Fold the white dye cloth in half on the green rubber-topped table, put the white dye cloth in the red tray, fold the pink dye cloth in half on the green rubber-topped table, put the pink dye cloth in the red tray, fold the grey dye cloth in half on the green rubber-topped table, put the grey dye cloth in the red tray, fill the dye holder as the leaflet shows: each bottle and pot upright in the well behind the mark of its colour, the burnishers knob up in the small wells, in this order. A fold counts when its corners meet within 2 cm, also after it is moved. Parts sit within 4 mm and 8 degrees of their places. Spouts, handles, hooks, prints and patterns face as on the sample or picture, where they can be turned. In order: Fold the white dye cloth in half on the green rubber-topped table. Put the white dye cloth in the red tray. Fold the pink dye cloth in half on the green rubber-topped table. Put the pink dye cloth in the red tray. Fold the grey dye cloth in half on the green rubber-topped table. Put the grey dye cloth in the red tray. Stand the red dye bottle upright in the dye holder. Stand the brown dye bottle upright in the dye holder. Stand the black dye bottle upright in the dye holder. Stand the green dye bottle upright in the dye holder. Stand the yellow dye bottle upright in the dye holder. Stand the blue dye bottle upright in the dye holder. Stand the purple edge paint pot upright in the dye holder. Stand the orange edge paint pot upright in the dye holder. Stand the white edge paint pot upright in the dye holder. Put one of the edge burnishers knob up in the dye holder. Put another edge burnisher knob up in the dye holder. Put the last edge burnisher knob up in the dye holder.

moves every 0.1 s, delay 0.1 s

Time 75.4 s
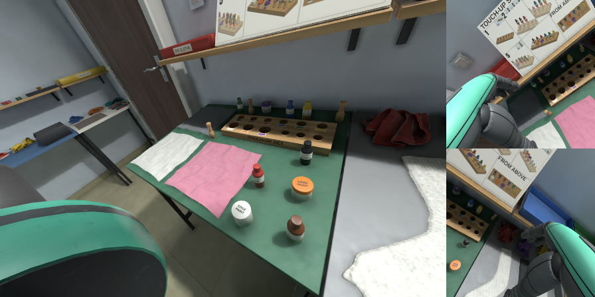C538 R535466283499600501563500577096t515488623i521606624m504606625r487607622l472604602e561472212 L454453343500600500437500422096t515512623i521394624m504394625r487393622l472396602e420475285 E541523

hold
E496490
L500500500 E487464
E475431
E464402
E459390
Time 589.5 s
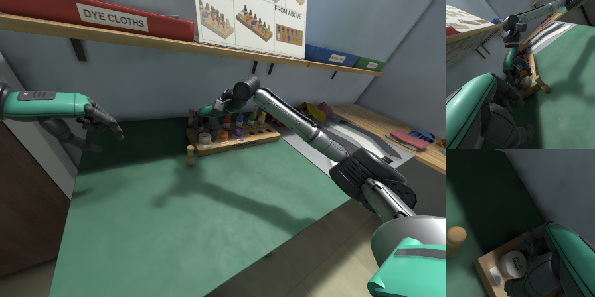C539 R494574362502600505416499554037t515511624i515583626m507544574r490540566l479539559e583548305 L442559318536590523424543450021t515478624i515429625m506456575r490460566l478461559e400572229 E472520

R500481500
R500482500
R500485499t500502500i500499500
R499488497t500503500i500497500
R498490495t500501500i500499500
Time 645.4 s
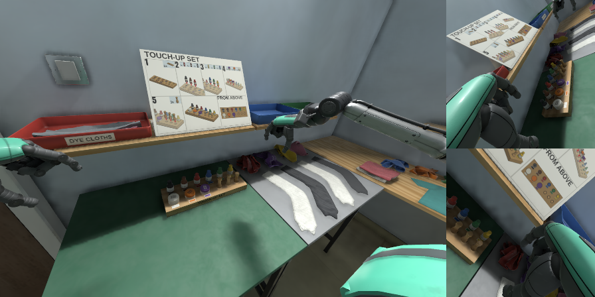C529 R554556373501597523442482580046t515505624i515589625m506543574r490541566l478539559e617531277 L419556307522591537452543424047t515495624i515411626m506456575r490460566l478461559e390575207 E472520

R500480500e500481501 L500480500e504478497
R500481500e500481501 L500481500e504478497
R500480500e500481501 L500480500e504477497
R500479500e500481501 L500479500e504477498
R500477500e499481501 L499477500500500499500e503476499
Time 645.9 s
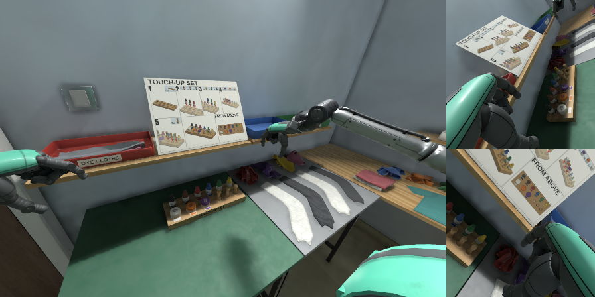C526 R549558380501597523442482579046t515505624i515589625m506543574r490541566l478539559e613535285 L415558313521591537452542423047t515495624i515411626m506456575r490460566l478461559e388577212 E472520

R500480500e499482501 L499480500e503478499
R499481500e499483501 L500481501e503479499
R499481501499500500500e499483501 L500481501e503479499
R500481500e499482501 L500481500e503479499
R500483500e500482500 L500482500e503480499
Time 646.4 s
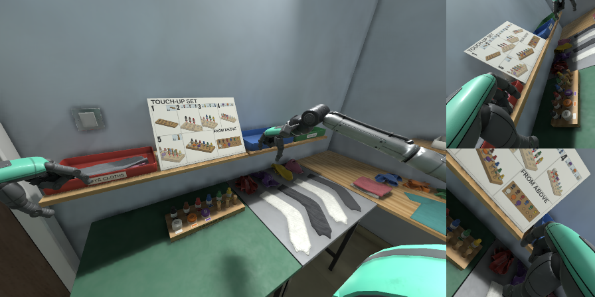C524 R546562385500598522440482578046t515505624i515589625m506543574r490541566l478539559e612540291 L414562314521590537454543422047t515495624i515411626m506456575r490460566l478461559e390580212 E472520

R500484500e500482500 L500484500e504481498
R500488500e500483499 L500488500e504482497
R500491501e500488500 L500493500e503488498
L500498500499500500500
R499501500
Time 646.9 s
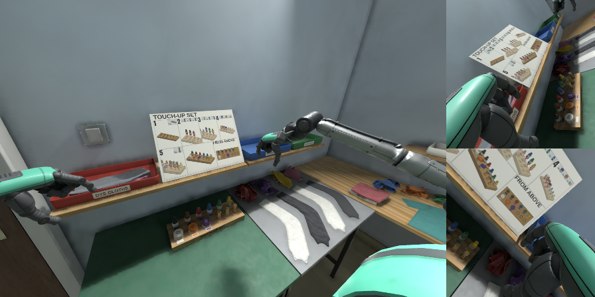C523 R547563384501598522442483579046t515505624i515589625m506543574r490541566l478539559e610539288 L413564316522590537453543423047t515495624i515411626m506456575r490460566l478461559e389578213 E472520

L499499501
hold
hold
E502500
E519505
